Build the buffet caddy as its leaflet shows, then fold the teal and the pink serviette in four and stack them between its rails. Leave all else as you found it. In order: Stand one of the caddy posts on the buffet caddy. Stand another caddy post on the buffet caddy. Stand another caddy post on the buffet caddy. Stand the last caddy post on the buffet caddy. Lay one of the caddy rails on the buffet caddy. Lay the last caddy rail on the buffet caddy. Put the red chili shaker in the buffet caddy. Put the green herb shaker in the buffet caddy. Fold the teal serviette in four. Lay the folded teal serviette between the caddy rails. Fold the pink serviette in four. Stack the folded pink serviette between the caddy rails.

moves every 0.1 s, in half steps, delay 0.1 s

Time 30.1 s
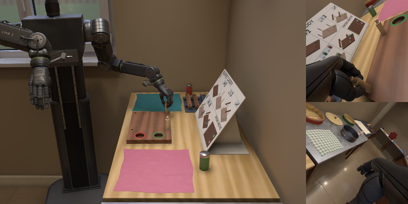C522 R407593483500600500518500402081t513490603i518589604m503590605r489590602l476588586e330531523 L515658621506600496425507565011t512473604i520449605m505450605r492465547l482465543e430607671

hold
hold
L497498503
Lr499499500
Lt500496499i499503499m500502499
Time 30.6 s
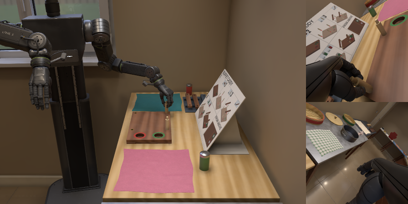C522 R407593483500600500518500402081t513490603i518589604m503590605r489590602l476588586e330531523 L515658621506600496425507565011t512473604i520449605m505450605r492465547l482465543e430607671

Lt500501500i500499500m500499500r500501500
Lr501501500
Lt500501500i500498500m500498500
Lt500502500i500498500m500498500
Lt500503500i500497500m500496500
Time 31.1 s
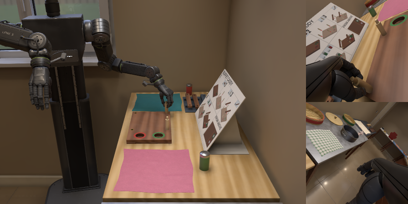C522 R407593483500600500518500402081t513490603i518589604m503590605r489590602l476588586e330531523 L515658622506600496425507565014t512475605i520447606m505449605r492465547l482465543e430606671

Lt500506500i500494500m500492500r500501502l500501501
Lr499501505l500502504
Lm500496500l500501503
hold
Lr500500502l500500501
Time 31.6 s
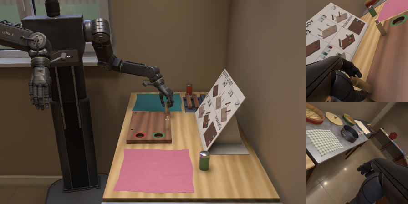C522 R407593483500600500518500402081t513490603i518589604m503590605r489590602l476588586e330531523 L515658622505600496425507565027t512480605i520441605m505441605r492466551l482467546e430606671

Ll500500501
L498488501r500500502
L498472501l500500501
L500448503500498500500t501502500i500498500m500498500r500500502l500500501
L504428505500496500500l500500501
L528420518500488500500l501500501
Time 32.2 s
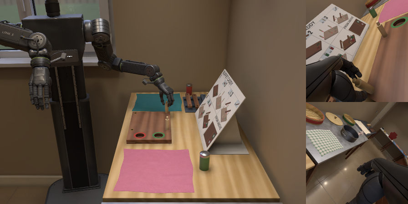C522 R407593483500600500518500402081t513490603i518589604m503590605r489590602l476588586e330531523 L515655621505600496425507565028t512481605i520440606m505440605r492466554l481467548e430606672

L561426534500478500500t500501500l501501502
L597442554498470501500
L621458567498464501500l500500501
L634470572499462498500l500500501
L641478574500460497500
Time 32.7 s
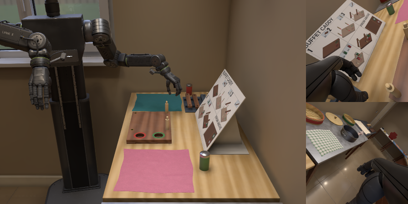C522 R407593483500600500518500402081t513490603i518589604m503590605r489590602l476588586e330531523 L528642628505600496416506554032t513483605i520439606m505439605r492466555l482467550e440602674

L642484576500460497500
L642488576502460499500
L636494575502460499500
L631500572502462499500
L615510562500466497500
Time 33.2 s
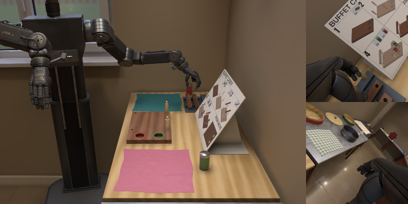C522 R407593483500600500518500402081t513490603i518589604m503590605r489590602l476588586e330531523 L557639643505600497405506530032t513483605i520438606m505439605r492466555l482467550e460600670

L597518554500470497500
L569528541503476497500
L545534527503482497500
L522530516
L508520509
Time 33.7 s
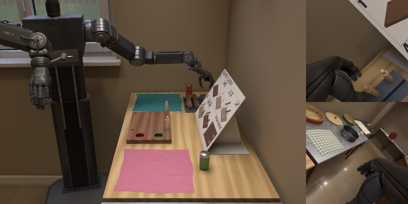C522 R407593483500600500518500402081t513490603i518589604m503590605r489590602l476588586e330531523 L575643653506600498401506511032t513483605i520438606m505439605r492466555l482467550e475597662

hold
hold
hold
hold
hold
L497516500t500499500i500501500m500501500
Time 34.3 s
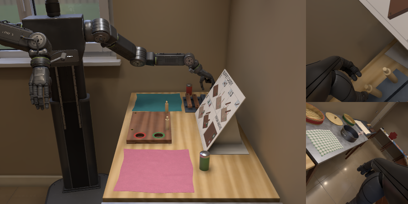C522 R407593483500600500518500402081t513490603i518589604m503590605r489590602l476588586e330531523 L577646654507600499401507509032t513483605i520438606m505439605r492466555l482467550e476598661

L499534498t500494499i499504499m500503499r500500499l500500499
L499552498t500498500i500502500m500502500r500500501l501500500
L500556500t500496499i500502499m500502499r500500499
L498552501t500501500i500499500m500500501r500500501l500500501
L498542501t500499500i500502500m500502500
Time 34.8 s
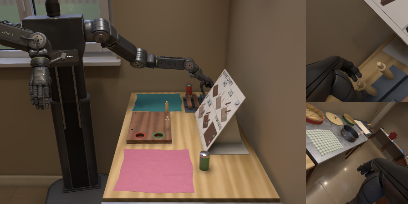C522 R407593483500600500518500402081t513490603i518589604m503590605r489590602l476588586e330531523 L577654654507600499401507509025t513479604i520441605m505441605r492466555l483467550e477600658

L496526501t500497501i500503501m500504501
Lm500505500
Lt500496500i500505500m500505500l500500499
Lt500495500i500506500m500506500
L498498501t500495500i500506500m500505500
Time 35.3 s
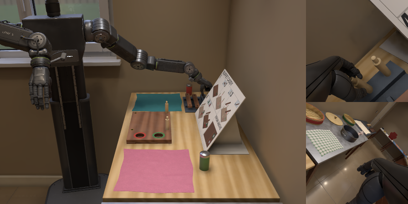C522 R407593483500600500518500402081t513490603i518589604m503590605r489590602l476588586e330531523 L577658654507600499401507509017t513476605i520446606m505446605r492466556l482467550e478601656

Li500506500m500506500
Lt500498499i500502499m500502499
Lt500493497i499503498m500503498r500500498
Lt501489496i499504498m500503497l501500498
L498496501r500500497
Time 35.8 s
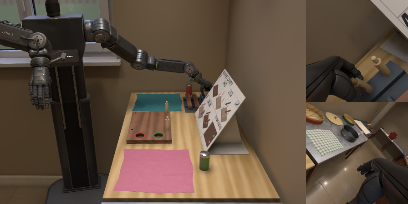C522 R407593483500600500518500402081t513490603i518589604m503590605r489590602l476588586e330531523 L577658654507600499401507509012t513474604i520449605m505450605r492466555l482467550e478601656

L498484501
L497468500t500492498m500504499r500500498l501500498
L490450495500504500500r500500498
L478438487500512500500
L453440470500524500500r500500498l500500498
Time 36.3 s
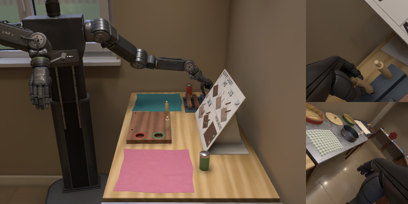C522 R407593483500600500518500402081t513490603i518589604m503590605r489590602l476588586e330531523 L577653653507600499401507510011t513473604i520449605m505449605r492466552l483467547e477600657

L427448449500534500500
L402462429500542500500
L384474418500548500500t501491498r500500498l500499498
L375484410498552501500
L371490405498554501500
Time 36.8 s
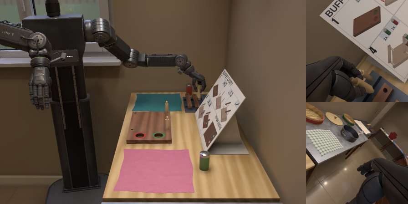C522 R407593483500600500518500402081t513490603i518589604m503590605r489590602l476588586e330531523 L561645641507600499406507533011t513473604i520449605m505449605r492466549l482467544e465601666

L370494404497554503500
L370496404497554503500r500499499l500499499
L370498404497554503500
L371498405497554503500
L370498404497554503500
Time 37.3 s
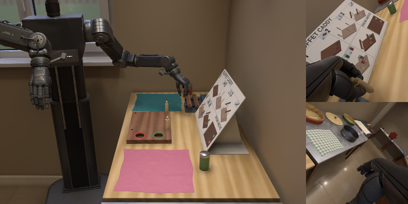C522 R407593483500600500518500402081t513490603i518589604m503590605r489590602l476588586e330531523 L536644622506600497424507565011t513473604i520449605m505449605r492466548l482466543e451602672

L370498404498554501500r499499499l500499500
L370496404498554501500
L371496405498554501500e477502504
L371496405500554503500e484504500
L371498405500554503500
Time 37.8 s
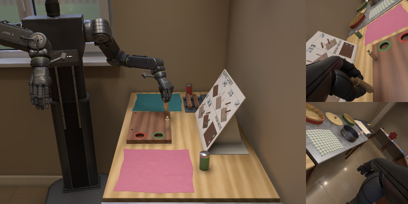C522 R407593483500600500518500402081t513490603i518589604m503590605r489590602l476588586e330531523 L511643603505600495452507587011t513473604i520449605m505449605r491465547l482465543e443602674

L371498405498554501500
L372500407497552503500
L380502413497550503500
L388506419498546501500
L402510429498542501500
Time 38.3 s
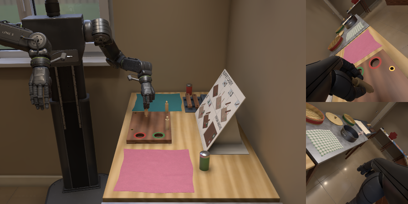C522 R407593483500600500518500402081t513490603i518589604m503590605r489590602l476588586e330531523 L486644584502600494485507599011t513473604i520449605m505449605r491465547l482465543e443604673

L414516437498536501500
L431526451498532501500
L449532462498526501500e512522474
L468536478500518500500
L482534489
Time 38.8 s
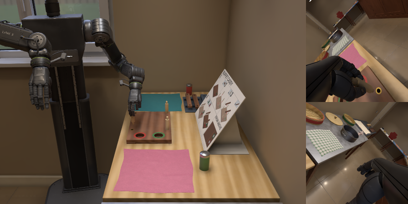C522 R407593483500600500518500402081t513490603i518589604m503590605r489590602l476588586e330531523 L472648573500600493508507599011t513473604i520449605m505449605r491465547l482465543e447608668

L490524498500506500500
L496512501
hold
hold
hold
L500500503t502491497r500499500
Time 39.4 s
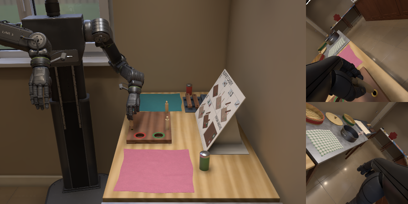C522 R407593483500600500518500402081t513490603i518589604m503590605r489590602l476588586e330531523 L470652572500600493511507599011t513473604i520449605m505449605r491465547l482465543e447609666

L501502507
L499504508
L499506508
L498508504
hold
